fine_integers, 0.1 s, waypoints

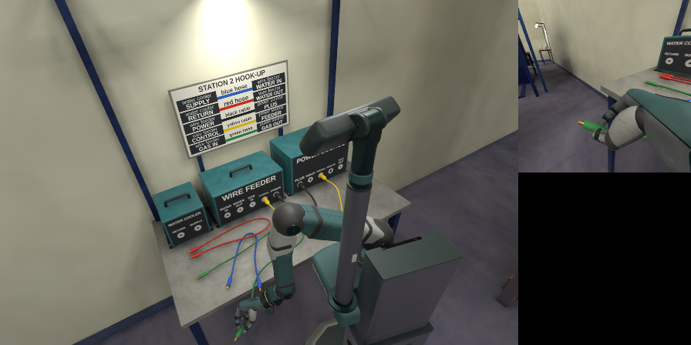R 49 512 880, -47 48 -74, 69 73 4, 2, tips 18 35 124, 16 59 125, 7 45 63. Base. Camera -477 459 1977, 79 -13 -59, -24 -97 -10
4909,51167,87952,-8870,-22768,-3944,191,1784,3488,12374,1648,5862,12543,669,4496,6254,0,0,0

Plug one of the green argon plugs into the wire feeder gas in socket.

3988,49823,85033,-9132,-22706,-4058,0,1984,4688,11974,1848,4462,12043,666,4502,6252,15,1,-3
